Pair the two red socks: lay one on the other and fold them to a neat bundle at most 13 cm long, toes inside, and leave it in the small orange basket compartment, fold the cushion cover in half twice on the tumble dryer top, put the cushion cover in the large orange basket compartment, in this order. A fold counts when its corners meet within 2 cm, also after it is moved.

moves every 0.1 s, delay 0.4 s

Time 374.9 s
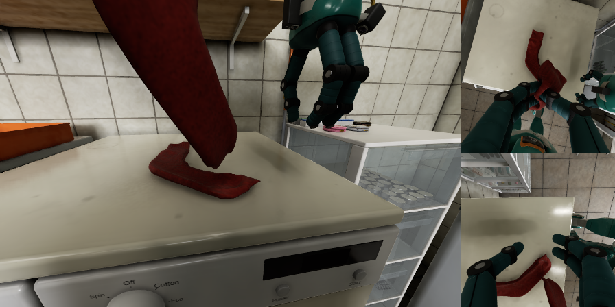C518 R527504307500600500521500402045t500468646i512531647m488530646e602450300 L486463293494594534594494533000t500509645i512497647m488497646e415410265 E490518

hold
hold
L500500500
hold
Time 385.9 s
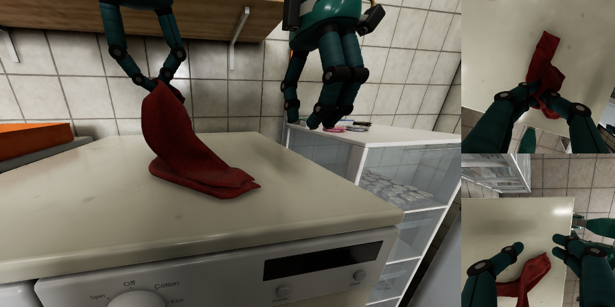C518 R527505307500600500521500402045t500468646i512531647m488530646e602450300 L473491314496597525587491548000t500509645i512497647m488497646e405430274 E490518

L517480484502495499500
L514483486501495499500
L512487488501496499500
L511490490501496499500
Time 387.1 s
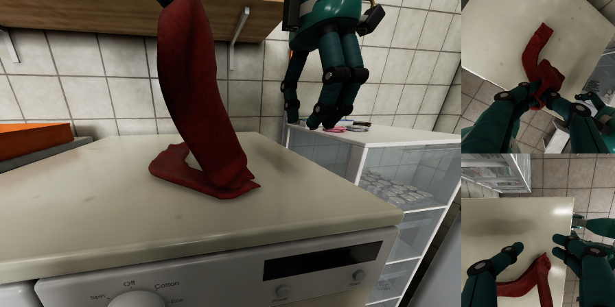C518 R527505307500600500521500402045t500468646i512531647m488530646e602450300 L486476301495595530578485561000t500509645i512497647m488497646e414418272 E490518

L485514511499502501500
L485515512499502500500
L485516512498502500500
L485517512498503501500
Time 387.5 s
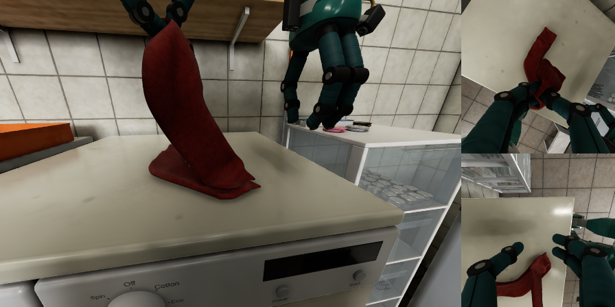C518 R527505307500600500521500402045t500468646i512531647m488530646e602450300 L479481305495596529579486560000t500509645i512497647m488497646e409422272 E490518

L485517513499503501500
L486518513499502500500
L486518513498502500500
L486518513498503500500
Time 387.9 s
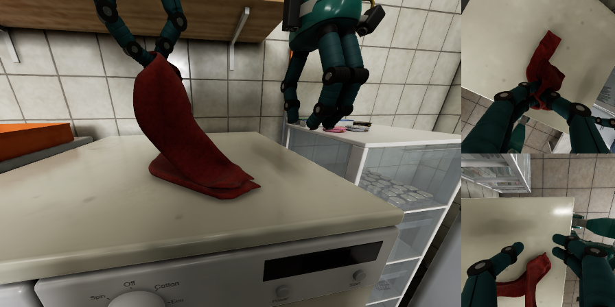C518 R527505307500600500521500402045t500468646i512531647m488530646e602450300 L473488311495596526581488557000t500509645i512497647m488497646e404428272 E490518

L487517512498503500500
L490514510499502501500e496505500
L493510507499502501500
L496505503
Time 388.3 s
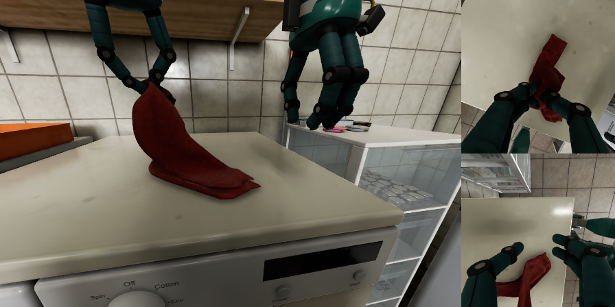C518 R527505307500600500521500402045t500468646i512531647m488530646e602450300 L466496316496597524583490554000t500509645i512497647m488497646e399434273 E490518

hold
hold
hold
hold
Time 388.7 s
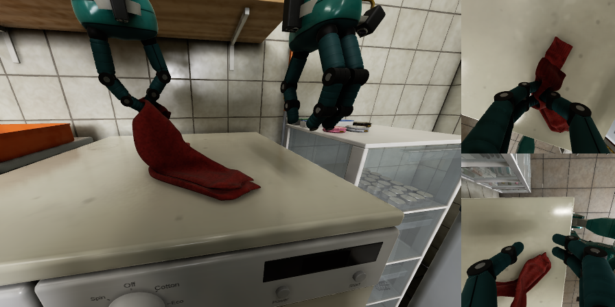C518 R527505307500600500521500402045t500468646i512531647m488530646e602450300 L463501319496597522585492552000t500509645i512497647m488497646e398436273 E490518

hold
hold
hold
hold
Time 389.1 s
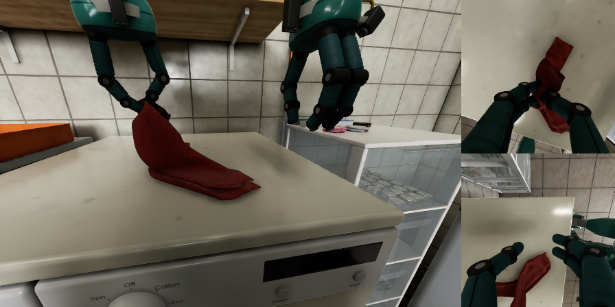C518 R527505307500600500521500402045t500468646i512531647m488530646e602450300 L463501319496597522585492552000t500509645i512497647m488497646e398436273 E490518

hold
hold
hold
hold
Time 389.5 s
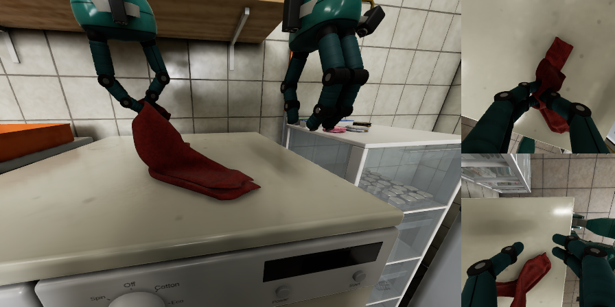C518 R527505307500600500521500402045t500468646i512531647m488530646e602450300 L463501319496597522585492552000t500509645i512497647m488497646e398436273 E490518

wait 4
L500503504501501500500
L499506509502502501500
L498510514504503502500
L498513518505504502500
L498514520505505502500
L498514520506504502500
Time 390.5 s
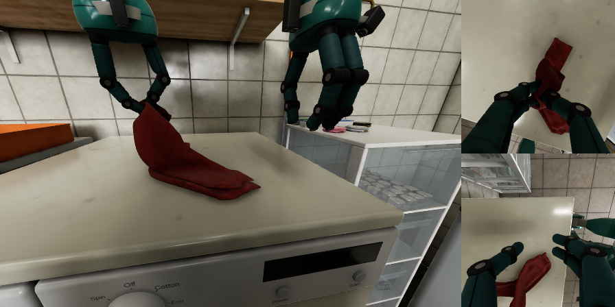C518 R527505307500600500521500402045t500468646i512531647m488530646e602450300 L463502321496597524586492551000t500509645i512497647m488497646e398437273 E490518

L499514518506504502500
L501514516506504502500
L501515516506504503500
L501516516506504503500
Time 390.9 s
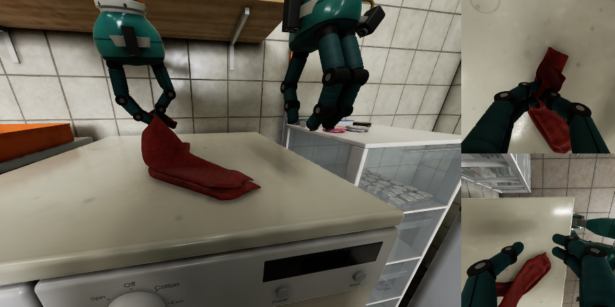C518 R527505307500600500521500402045t500468646i512531647m488530646e602450300 L462508330494595531589491544000t500509645i512497647m488497646e399441276 E490518

L502515514505503502500
L502514512504503502500
L502513510503503502500e506504505
L502512507502502501500
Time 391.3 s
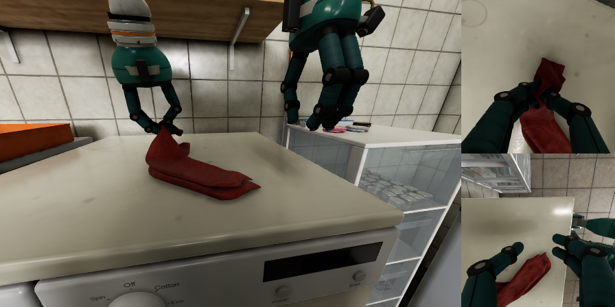C518 R527505307500600500521500402045t500468646i512531647m488530646e602450300 L462515337493591540592491538000t500509645i512497647m488497646e401445279 E490518

L501509504501501501500
L501507503
L500503502500501500500
hold
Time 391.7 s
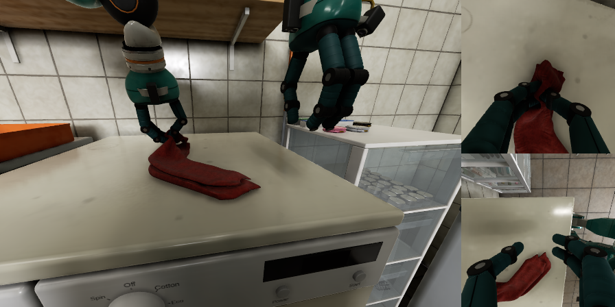C518 R527505307500600500521500402045t500468646i512531647m488530646e602450300 L463520342492589544594492534000t500509645i512497647m488497646e404447281 E490518

hold
hold
hold
L502493495500499500500
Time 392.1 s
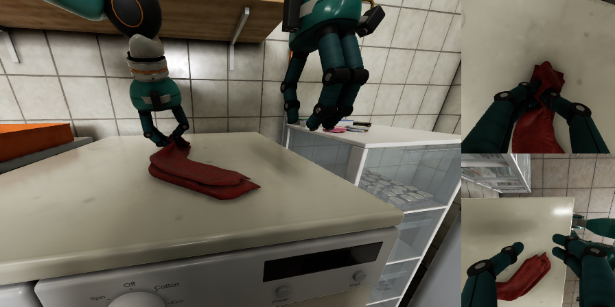C518 R527505307500600500521500402045t500468646i512531647m488530646e602450300 L463522342492589544594492533000t500509645i512497647m488497646e404448281 E490518

L504485489499498499500
L505477483497497498500
L506471478496496497500
L507468477496495497500
L508468476496495498500
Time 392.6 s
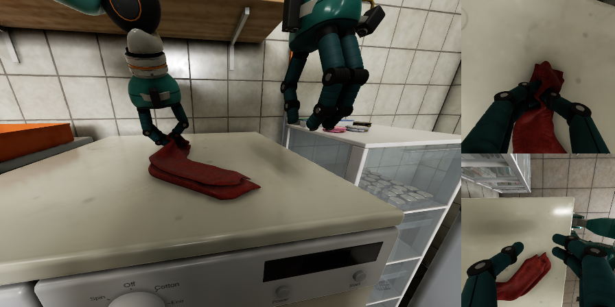C518 R527505307500600500521500402045t500468646i512531647m488530646e602450300 L464519340492589544594492534000t500509645i512497647m488497646e404446281 E490518

L512469475496496498500
L515470474497496498500e506479494
L517471473498496498500e509479495
L518471472498496498500e509480495
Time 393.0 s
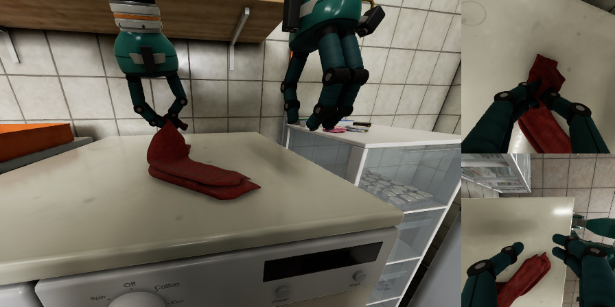C518 R527505307500600500521500402045t500468646i512531647m488530646e602450300 L467506330493592538591490541000t500509645i512497647m488497646e403439277 E490518

L519470472498496498500
L519472472497496499500
L519473474498497499500
L518474477498497499500
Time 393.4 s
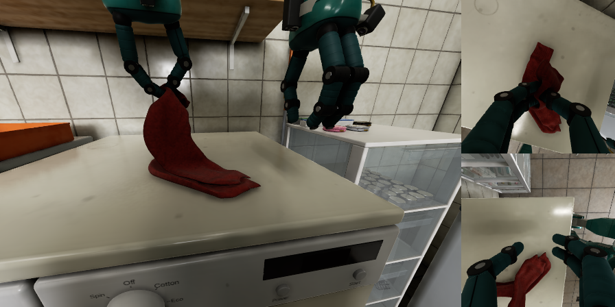C518 R527504307500600500521500402045t500468646i512531647m488530646e602450300 L474492318494593535588488547000t500509645i512497647m488497646e406430275 E490518

L517475479498498499500
L516477481499498499500
L516477482500498499500
L516478482499498499500
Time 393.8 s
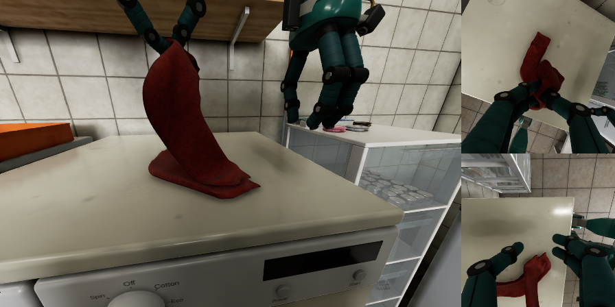C518 R527505307500600500521500402045t500468646i512531647m488530646e602450300 L482480307494595532585488552000t500509645i512497647m488497646e412422273 E490518

L515482483499498499500
L514487485e511488495
L511493488e510490496
L509497490
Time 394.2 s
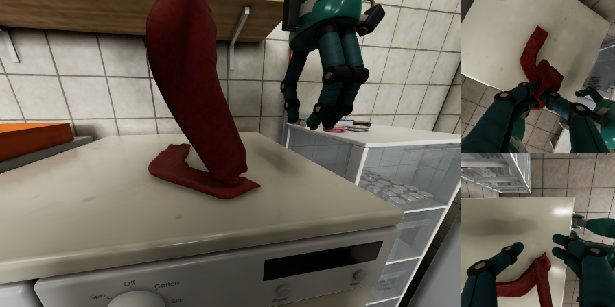C518 R527505307500600500521500402045t500468646i512531647m488530646e602450300 L490469298494595531583487555000t500509645i512497647m488497646e418416272 E490518

L509500490
L508501490
L507502492
L505503495
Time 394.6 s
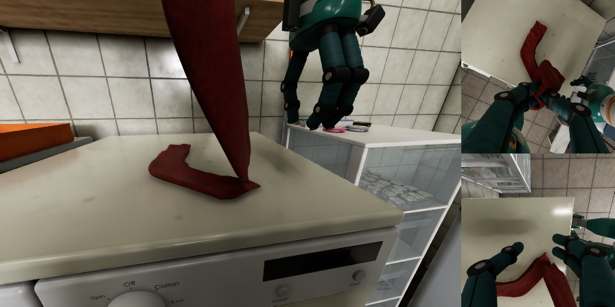C518 R527505307500600500521500402045t500468646i512531647m488530646e602450300 L495466292494595531582487555000t500509645i512497647m488497646e423412270 E490518

L501505499
L497507503499500500500
L493508507
L490508509499499499500
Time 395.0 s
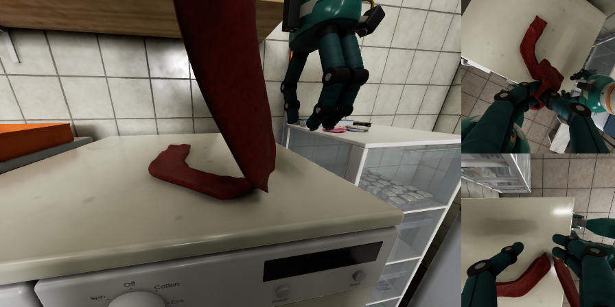C518 R527505307500600500521500402045t500468646i512531647m488530646e602450300 L498467289494595531582487555000t500509645i512497647m488497646e425411270 E490518

L489508510
L488509510499500500500
L487511511
L487514512499500500500
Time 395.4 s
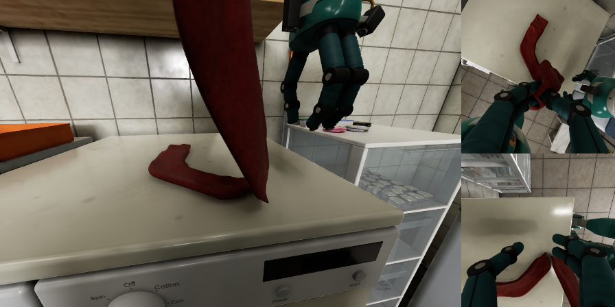C518 R527505307500600500521500402045t500468646i512531647m488530646e602450300 L495470291495595529582487556000t500509645i512497647m488497646e423413271 E490518

L486516513
L486516513499500500500
L486517513499501500500
L485518513499501500500
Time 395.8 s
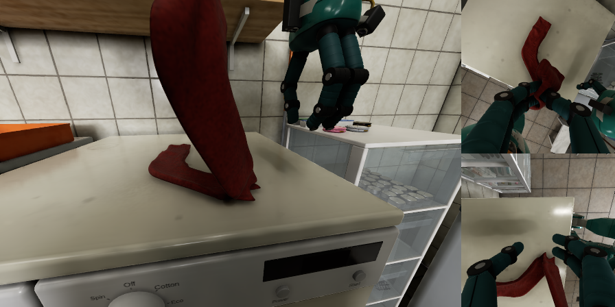C518 R527505307500600500521500402045t500468646i512531647m488530646e602450300 L490475296495596528582488556000t500509645i512497647m488497646e417418273 E490518

L485518513499500500500e487510500
L485517513499500500500e488509499
L486517513499501500500
L485517512499501500500
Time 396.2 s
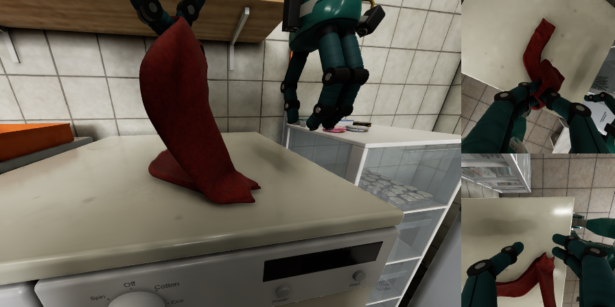C518 R527505307500600500521500402045t500468646i512531647m488530646e602450300 L483483302495596526583489555000t500509645i512497647m488497646e411423274 E490518

L485512511499500500500
L485505510
L485500509
L484499507
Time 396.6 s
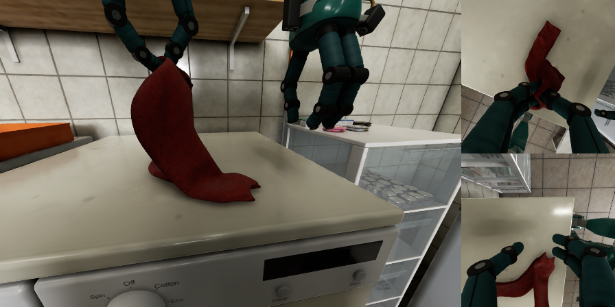C518 R527505307500600500521500402045t500468646i512531647m488530646e602450300 L477490307495597525583490555000t500509645i512497647m488497646e406428274 E490518

L485503507500501500500
L487508509499502500500
L488512510
L489515510499501500500
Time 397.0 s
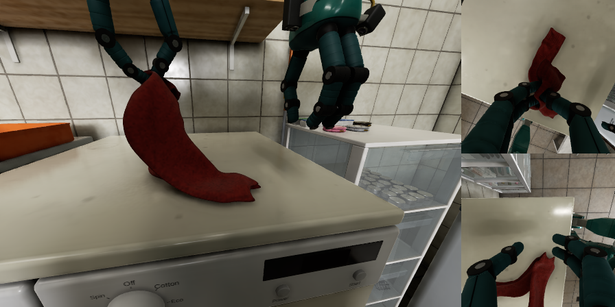C518 R527505307500600500521500402045t500468646i512531647m488530646e602450300 L470491311495597524583490555000t500509645i512497647m488497646e401430272 E490518

L491513508499501500500
L494509505
L497504502500501500500
hold
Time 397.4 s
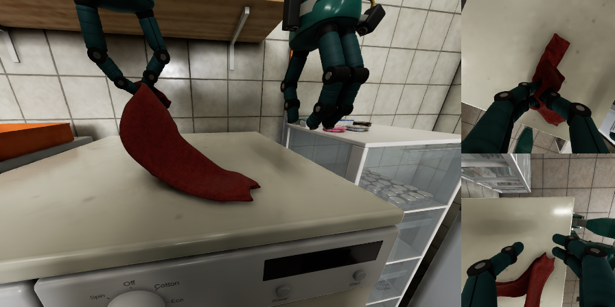C518 R527505307500600500521500402045t500468646i512531647m488530646e602450300 L464496315496597523584491553000t500509645i512497647m488497646e398434272 E490518

L500500500
hold
hold
hold
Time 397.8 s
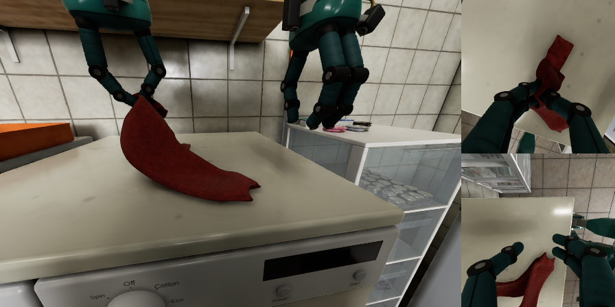C518 R527505307500600500521500402045t500468646i512531647m488530646e602450300 L463499317496597522585491552000t500509645i512497647m488497646e396436272 E490518

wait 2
L500504503501501501500
L500509507502503502500
L500513512504504502500e503503504
L500516515505505502500
L500517516506505502500
L501518516506505502500
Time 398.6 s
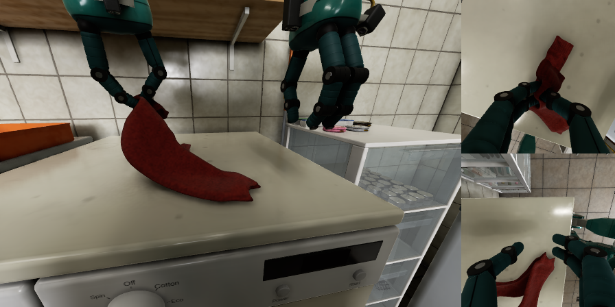C518 R527505307500600500521500402045t500468646i512531647m488530646e602450300 L463501318495597524586492550000t500509645i512497647m488497646e397437273 E490518

L501517516506505503500
L501516516506504503500
L502516515505503502500
L502515514505503502500
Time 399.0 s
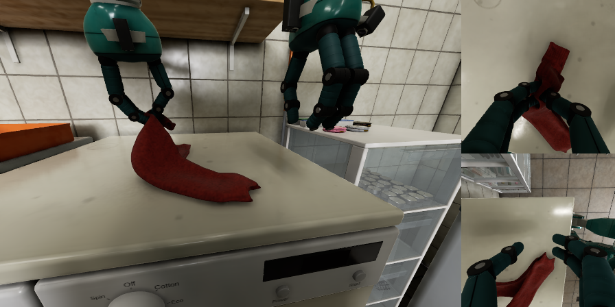C518 R527505307500600500521500402045t500468646i512531647m488530646e602450300 L463508325494595532590491543000t500509645i512497647m488497646e398440275 E490518

L501513512504503502500
L501513510503503502500
L502512509502503501500
L502511507501503501500
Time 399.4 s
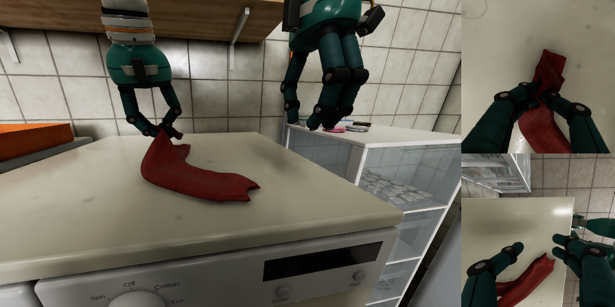C518 R527505307500600500521500402045t500468646i512531647m488530646e602450300 L463515332493592540592491537000t500509645i512497647m488497646e401444278 E490518

L501508506501502501500
L501505504501501501500
L501503502
hold
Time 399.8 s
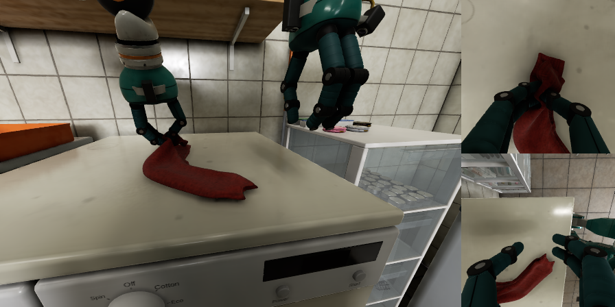C518 R527505307500600500521500402045t500468646i512531647m488530646e602450300 L464521336492590542594493533000t500509645i512497647m488497646e402448280 E490518

hold
hold
hold
hold
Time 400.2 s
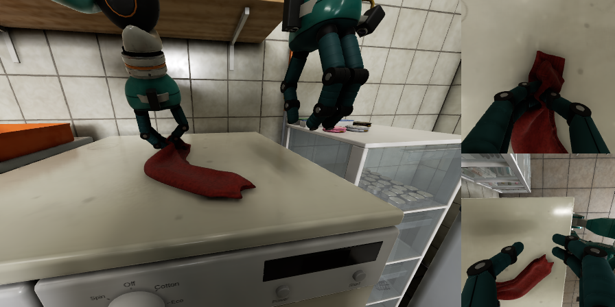C518 R527505307500600500521500402045t500468646i512531647m488530646e602450300 L464522337492590543595493532000t500509645i512497647m488497646e403449281 E490518

L500500500500501500500
L500500500499501500500t500478488i500519489m500514492
L500500501t500495496i500501496m500498498
L501500502498501500500t500514500i500481499m500480501
L501500502497502500500t500520501i500480499m500478501e503497501
L501500502496501500500t500523502i500474500m500475501
R501499500 L501498502496500500500t500512501i500486501m500487501
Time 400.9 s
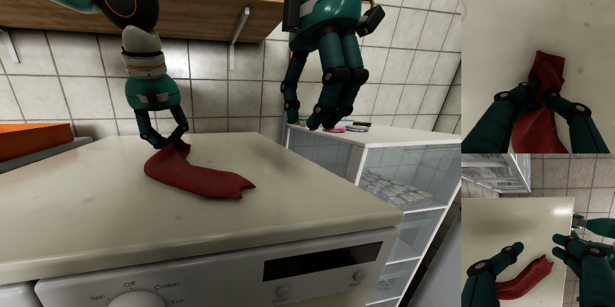C518 R527505307500600500521500402045t500468646i512531647m488530646e602450300 L464522337492590543595493531000t500509644i512496647m488496645e403449281 E490518

R504497499 L500493502494499499500t500504500m500495500
R508495497500501500500 L499488502492497497500t500499500i500499500
R515491493 L501484500492494496500
R521487491500501500500 L502484497492491496500i500501500
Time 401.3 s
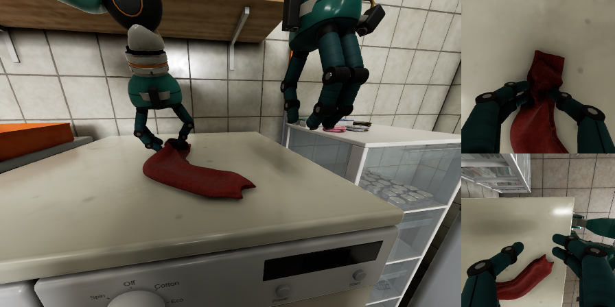C518 R527505307500600500521500402045t500468646i512531647m488530646e602450300 L465522338493592538595495530041t500530645i512473646m488472646e405448282 E490518

R525485490500501500500 L505489494495488497500
R527484490 L508495492498485498500
R526484490500501500500 L510499490499483498500
R523486491500502500500 L511500489499482497500
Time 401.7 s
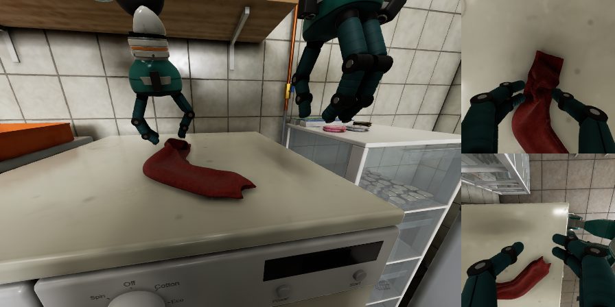C518 R533501305500600500520500402045t500468646i512531647m488530646e608448295 L465516338495597526592494539041t500529645i512472646m488472646e406446282 E490518

R517490493 L510500489500482497500
R511493496 L510500489500482498500
R505497498499500500500 L511500489500482498500
L511500489500482498500e510494503
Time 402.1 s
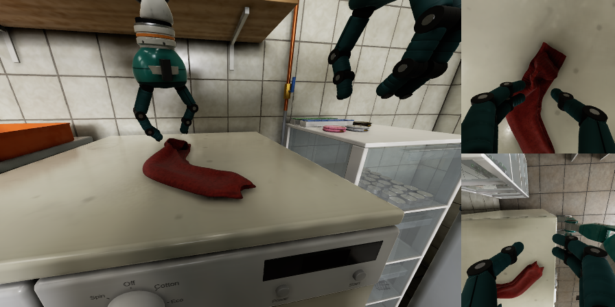C518 R545494301500600500518501402045t500468646i512531647m488530646e617445284 L469515334493597522579492561040t500529645i512472647m488472646e409445283 E490518

L510500489500482498500
L511500489499482497500
L511500489499482497500
L511499490500482498500
